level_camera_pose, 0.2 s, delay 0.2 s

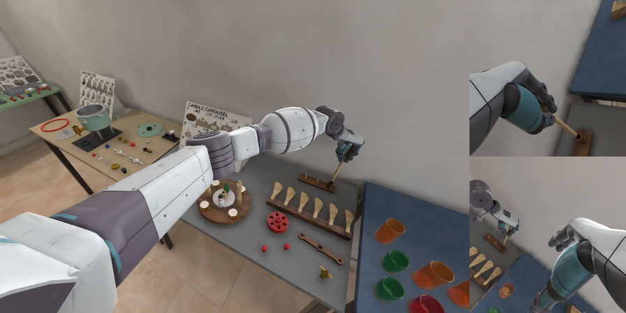R 555 224 297, 0 100 0, 31 0 95, 119, tips 21 -14 152, 30 130 154, 6 130 155. L 474 561 615, 13 99 7, -97 14 -22, 0, tips 21 -47 153, 33 -64 154, 9 -69 154. Base. Head 18 42. Camera 1555, 0 67 74, 100 0 0
R639556324500600500531500595119t500500500i500500500m500500500 L618640404513599507403514478000t500500500i500500500m500500500 B500500500 E500500

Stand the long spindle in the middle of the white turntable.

Lt500494498i499501500m500504498
